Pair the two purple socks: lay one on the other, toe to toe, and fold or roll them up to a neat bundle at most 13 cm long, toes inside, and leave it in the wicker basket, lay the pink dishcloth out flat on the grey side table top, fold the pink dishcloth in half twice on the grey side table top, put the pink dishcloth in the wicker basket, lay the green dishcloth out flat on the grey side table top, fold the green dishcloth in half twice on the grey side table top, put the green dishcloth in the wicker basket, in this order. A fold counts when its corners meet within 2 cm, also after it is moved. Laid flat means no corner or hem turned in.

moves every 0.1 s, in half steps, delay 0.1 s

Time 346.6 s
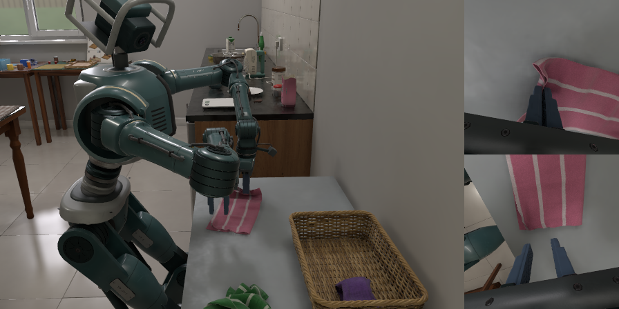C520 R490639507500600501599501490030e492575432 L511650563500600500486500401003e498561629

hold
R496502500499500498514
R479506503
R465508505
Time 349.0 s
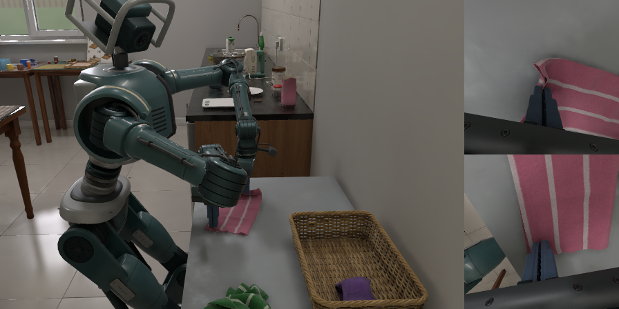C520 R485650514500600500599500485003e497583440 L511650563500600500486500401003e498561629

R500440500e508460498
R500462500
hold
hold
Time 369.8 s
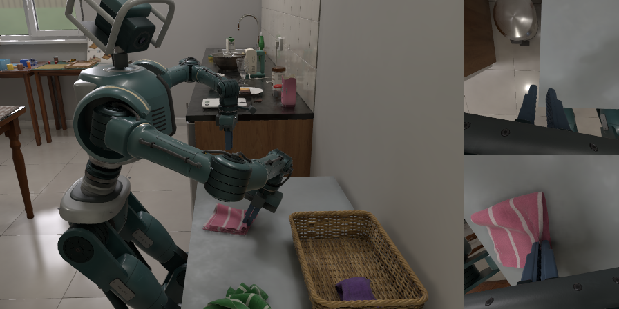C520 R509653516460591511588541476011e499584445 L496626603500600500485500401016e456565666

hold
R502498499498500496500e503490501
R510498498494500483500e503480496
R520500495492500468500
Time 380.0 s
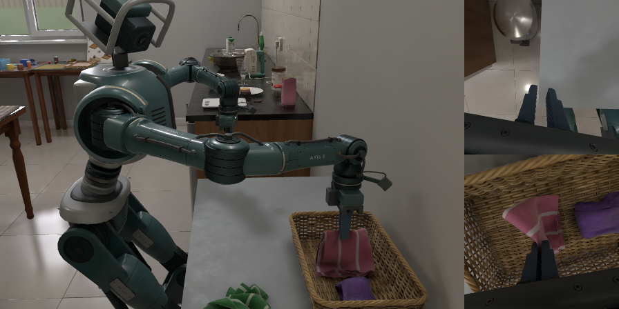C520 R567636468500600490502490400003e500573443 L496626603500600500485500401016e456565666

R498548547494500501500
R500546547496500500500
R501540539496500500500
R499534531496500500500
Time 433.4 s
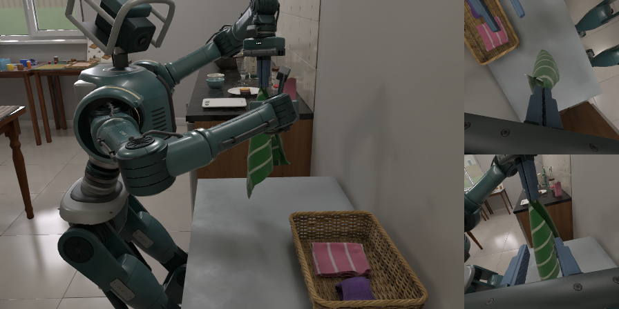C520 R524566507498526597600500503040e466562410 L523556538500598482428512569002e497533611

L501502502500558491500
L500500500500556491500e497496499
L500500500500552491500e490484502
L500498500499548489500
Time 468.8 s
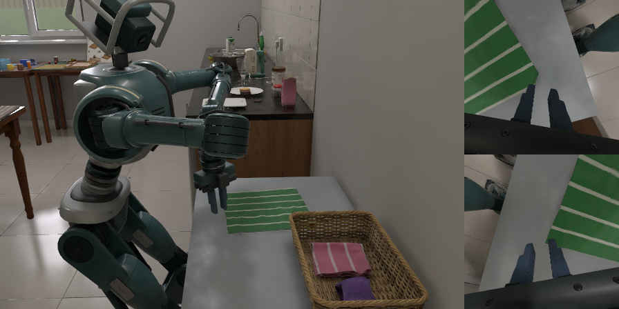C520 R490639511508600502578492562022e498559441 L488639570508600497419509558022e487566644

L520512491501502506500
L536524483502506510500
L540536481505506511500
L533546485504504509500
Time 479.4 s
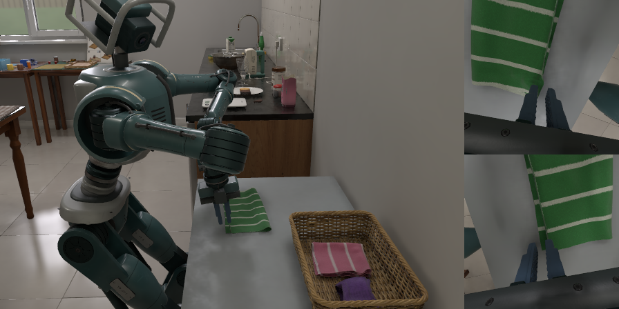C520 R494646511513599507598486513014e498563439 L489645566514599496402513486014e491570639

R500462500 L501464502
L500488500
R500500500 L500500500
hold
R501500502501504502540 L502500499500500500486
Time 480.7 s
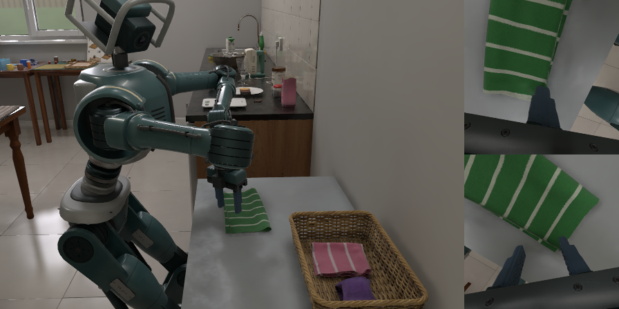C520 R498643519505600503567498426061e502568447 L494643561506599489401505486000e491569639

R514506524500588509534e511518528 L516504482493500508500
R511508524499582507500 L513508485493500508500
R507524514500552504500 L509524491
R502542504 L501542497
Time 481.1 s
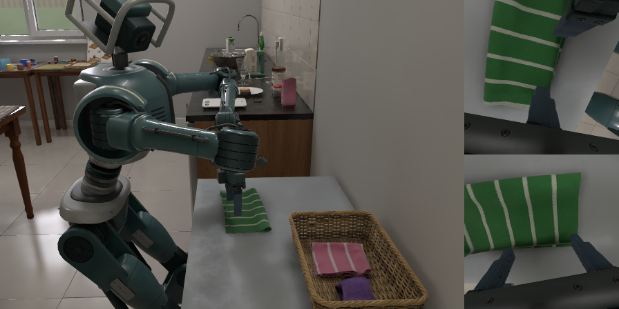C520 R501645524500600500512500401097e504572452 L497644558502599484401499486000e492571639

R493550499500502500500 L490546498
R482544500 L482540500
R475532498 L475528498e502514495
R472518498 L474516497
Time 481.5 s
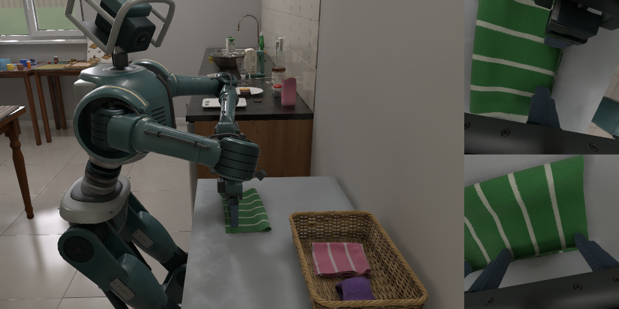C520 R498654524500600500509500400100e503578453 L495654557501599484401499486000e492576637

L484506499
R491500500 L493498503
R497478499 L499478512
R499450498e502466495 L501452522
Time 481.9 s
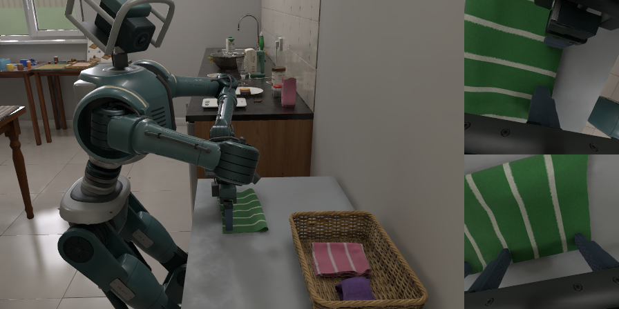C520 R495655524500600500510500400100e503578452 L492654557502599484401499486000e491576638

R500430500 L500434529
R498428501 L498432529
R499456498 L498458519
R502484499 L501484506
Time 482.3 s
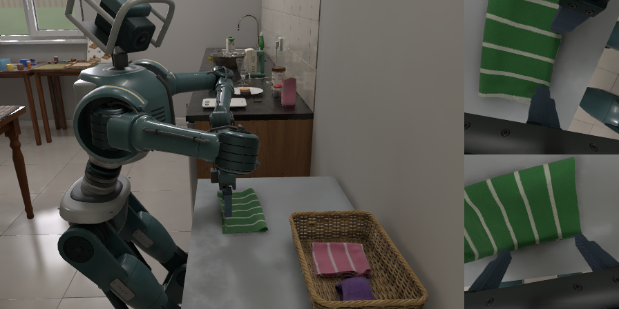C520 R495641524500600500509500400100e504570451 L492641563502599484401499485000e487568645

hold
hold
R500500520500500500460 L505496524504504500540
R504500542500500500460 L512488554509508500500
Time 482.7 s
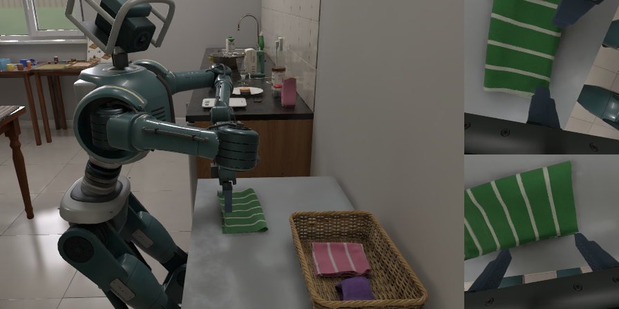C520 R495640524500600500509500400099e504570452 L492640564501599484401499486000e486567646

R506500565497500499460 L517482583513510500500
R508498578496500500460 L519478602518512500500e443468549
R510498588496500500460 L516476614518514500500
R510498592497500499465e511502599 L510474619513510500500
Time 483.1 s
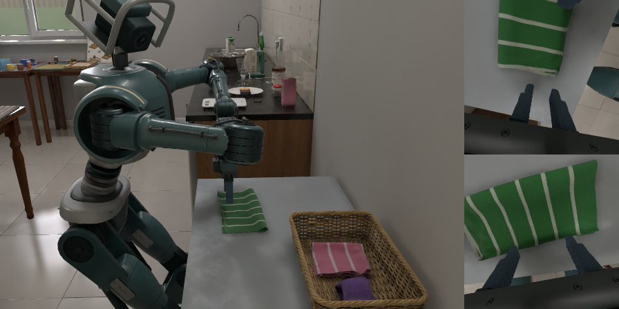C520 R497640539500600498509498400063e508571470 L495636582500600495400500494035e473562657

R510500597497500499500e505500599 L496472623509506500500
R511498594497500499500e498500598 L486470621
R509498589497500499500 L484472616
R510498582497500499500 L483474605
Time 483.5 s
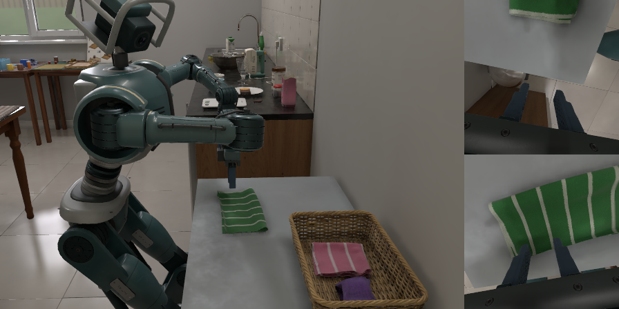C520 R499640559500600495509495401033e508571491 L494630609500600500400500498040e446563669

R508500565 L486480584
R504500547500500500500 L491486562
R503500525 L496492533
hold
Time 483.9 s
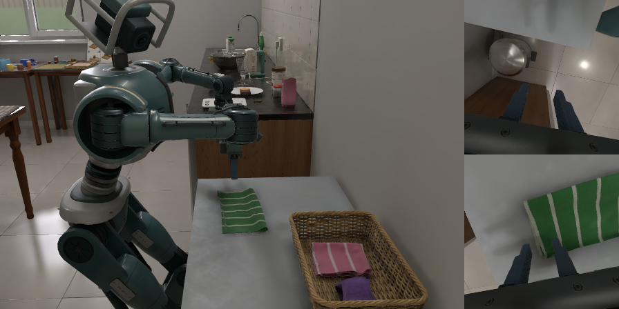C520 R500640572500600493509493401033e505573502 L491626625500600500400500498040e431567671

L501500502
L500500500500500500500
hold
R500504500
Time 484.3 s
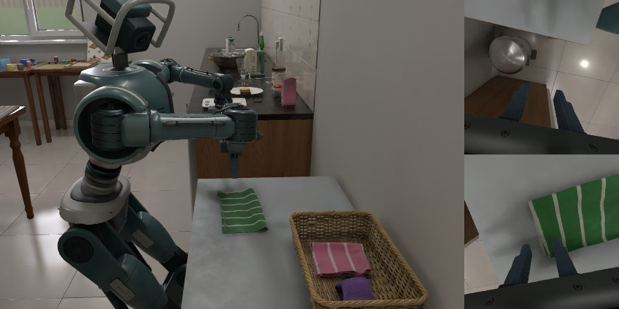C520 R501640572501600494509494401033e505573502 L491626626500600500400500498040e431567671

R501522497500502500500
R501544497
R501558497
R500562500500502500500
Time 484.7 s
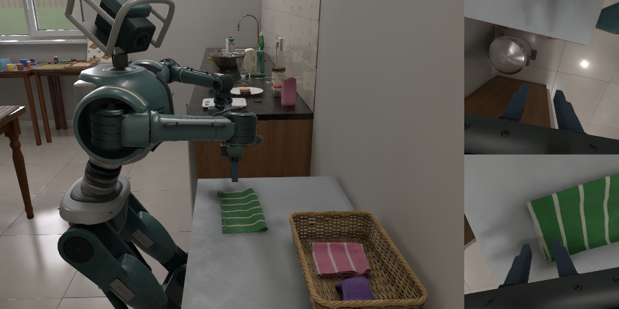C520 R501646572501600494508494401033e505577502 L491626626500600500400500498040e431567671

R500554500e493522510
R500540500
R500520500
hold
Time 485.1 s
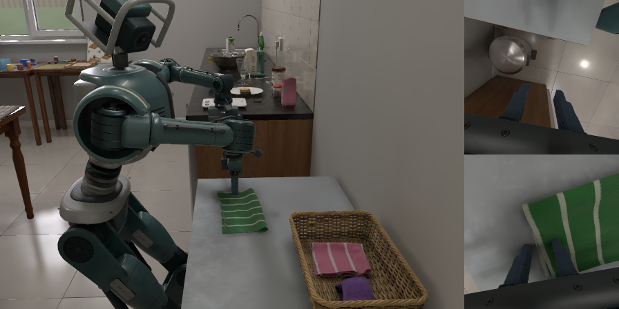C520 R501656572501600494507494400032e504580503 L491626625500600500400500498040e431566671

hold
R498508496497500499494
R498510492496500500487
R499510489494500501500
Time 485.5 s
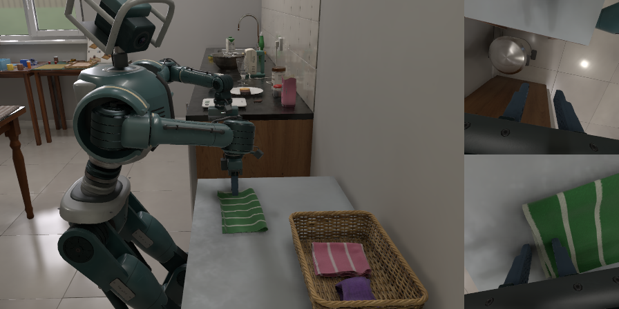C520 R501656572501600494507494400026e504580503 L491626626500600500400500498040e431566671

R501508484491500500486
R501508484488500499500
R500508487489500501494
R500508487489500501494
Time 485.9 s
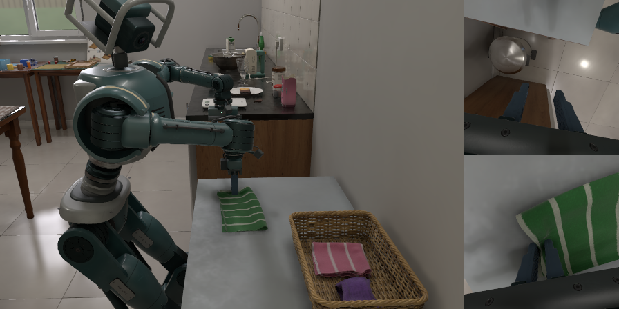C520 R501656570501599488507488401006e503580504 L491626626500600500400500498040e431566671

R501506488491500500500
R503504492493498499500
R503502492493500499500
hold
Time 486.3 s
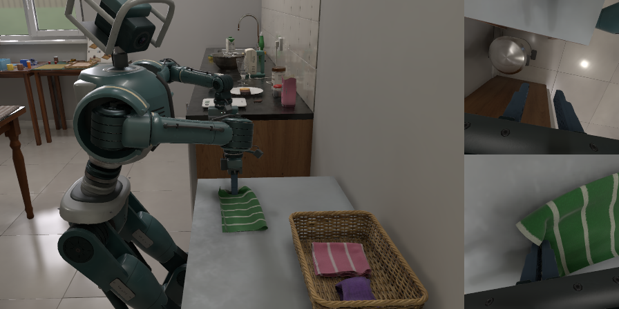C520 R501655569501599484508484402004e503580506 L491626626500600500400500498040e431566671

R501498493
R501482484
R502464475
R502452471
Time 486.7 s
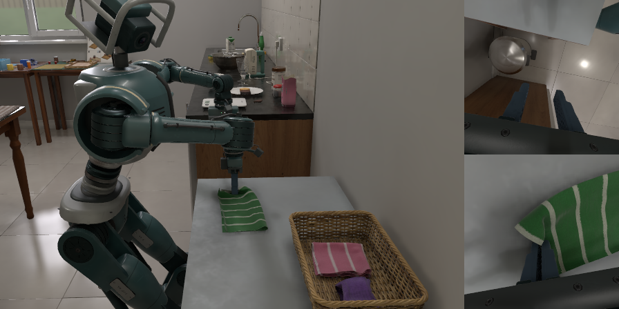C520 R501652566501598483507483402003e504578503 L491626626500600500400500498040e431566671

R503450470
R502470481
hold
R498500501500498500500
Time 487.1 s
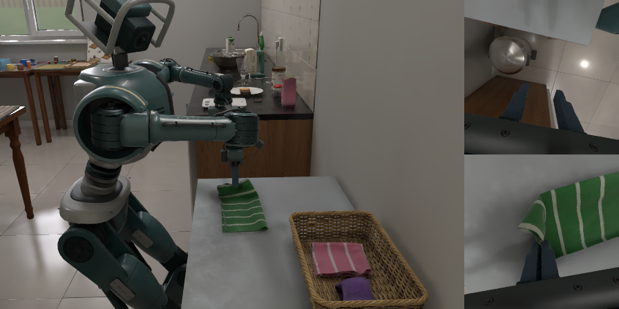C520 R502645562501599483507483402003e506574498 L491626626500600500400500498040e431566671

hold
hold
R503482479510500502500
R506462455522500501500
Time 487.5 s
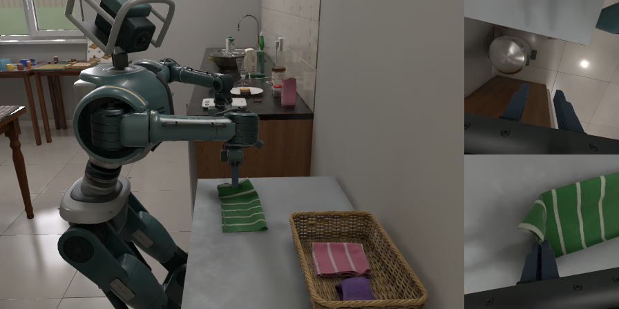C520 R501644560501599485508485401003e507573495 L491626626500600500400500498040e431566671

R510452431534502502500e514478365
R512454417538500502500e500484339
R511468406539500504500e478496327
R510484403539500504500
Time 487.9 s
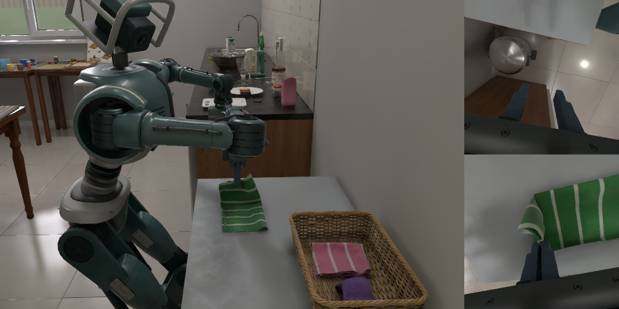C520 R504635543500599513508513401003e507570462 L491626626500600500400500498040e431566671

R510506403539500504500
R509524407537500503500
R510532427529500502500
R507532450521500501500
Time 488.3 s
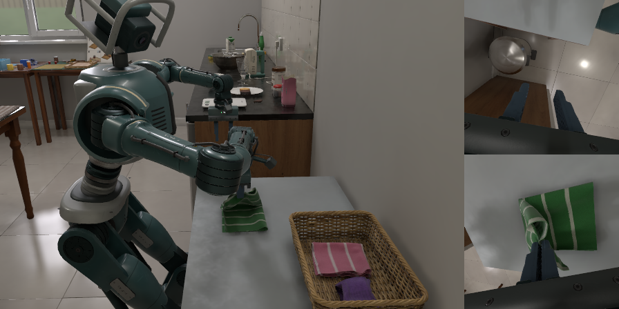C520 R505638525497592539507539408003e491577431 L491626625500600500400500498040e431566671

R503520474512500501500
R502508490
hold
hold
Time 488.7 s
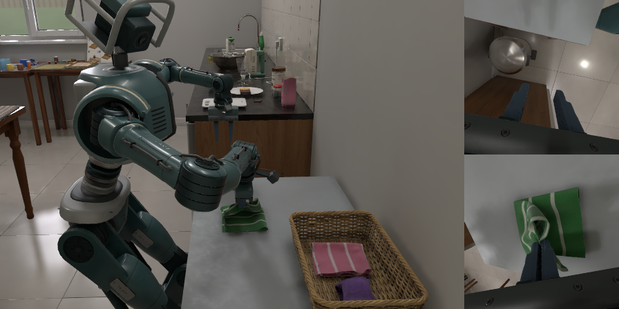C520 R506641521497590544507544410003e487579426 L491626626500600500400500498040e431566671

hold
hold
hold
hold
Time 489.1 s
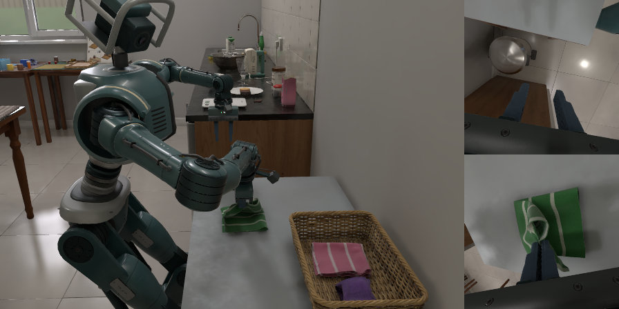C520 R506641521497590544507544410003e487579426 L491626626500600500400500498040e431566671

hold
hold
R499510485507500501500
R500520471512500501500
R502534471516500501500
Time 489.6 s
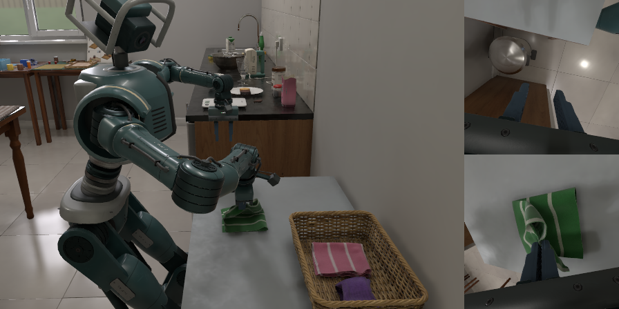C520 R506643518496588547507547412003e483580423 L491626626500600500400500498040e431566671

R501546479516500501500
R502546486514500502500
R502536490512500501500
R502520495506500499500
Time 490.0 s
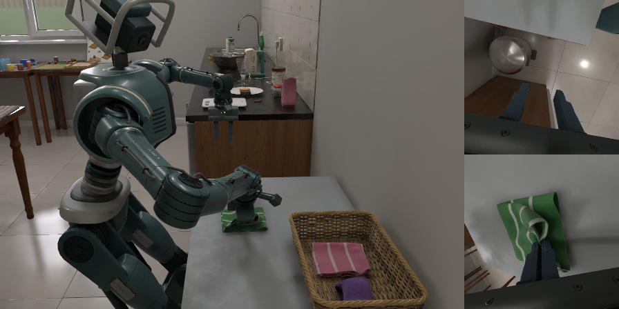C520 R506651515495582556506557418003e477584419 L491626626500600500400500498040e431566671

R501508497502500499512
R500498500
hold
hold
